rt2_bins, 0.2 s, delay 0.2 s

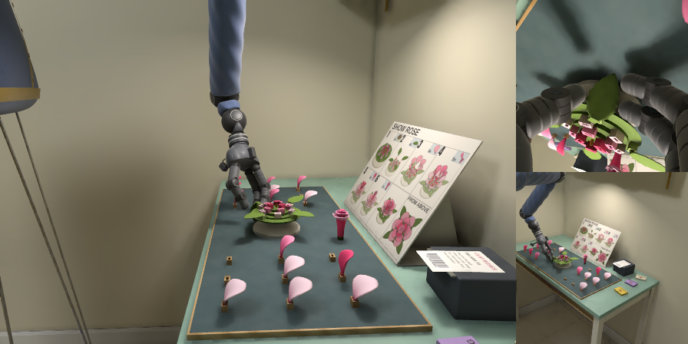R 688 -25 861, 2 -58 -82, 82 48 -31, 35, tips 0 -29 176, 15 28 178, -15 29 177. Base. Camera 435 -926 1174, 28 93 -23, 96 -29 -2

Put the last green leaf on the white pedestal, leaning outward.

0 128 126 125 128 128 128 193 128 128 128 128 128 127 128 128 128 128 128 128
